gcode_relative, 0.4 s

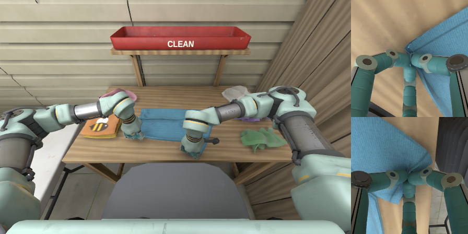R 351 -74 13, 4 -3 -100, -84 55 -5, 0, tips 0 -12 141, 5 3 139, -5 2 139. L 438 201 11, 5 0 -100, 100 -7 5, 2, tips 0 10 140, 7 -3 139, -8 -4 139. Base. Head 0 48. Camera 104 1 540, 67 0 -75, 0 -100 0

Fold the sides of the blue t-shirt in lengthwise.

T1 G91 G1 X3.3 Y-2.1 Z-3.7
T1 M100 (thumb) 0.0 -0.5 2.6
T1 M100 (index) 0.7 1.1 3.6
T1 M100 (middle) -1.2 0.7 3.6
T2 G91 G1 X3.8 Y0.3 Z-4.0 A0.0 B0.0 C0.0 S2.4
T2 M100 (thumb) 0.0 0.9 2.3
T2 M100 (index) 2.4 -1.3 3.4
T2 M100 (middle) -1.8 -0.8 4.4
